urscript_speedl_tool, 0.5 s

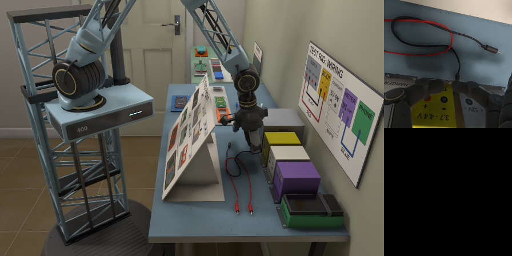R 221 635 994, 18 98 6, -13 -3 99, 13, tips 0 -19 158, 30 123 159, 0 17 160, -30 119 162. Base. Camera 683, 0 49 87, 100 -1 0

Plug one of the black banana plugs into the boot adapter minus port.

speedl(in_tool([0.003, 0.002, 0.003, 0.00, 0.05, 0.01]), a=5)
rq_move(241)
set_thumb([0.000, 0.006, 0.000])
set_index([0.000, 0.000, 0.000])
set_middle([0.000, -0.008, 0.000])
set_ring([0.000, 0.003, -0.004])
set_base([0.000, 0.000, 0.000])
